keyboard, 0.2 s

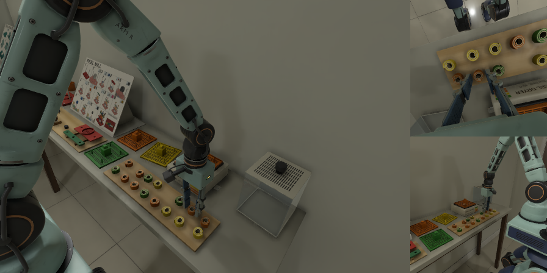R 5 562 464, 1 100 0, -78 0 63, 38. Base. Camera 1401, 4 54 84, 100 -8 0

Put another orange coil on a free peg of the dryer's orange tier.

> a1 x11
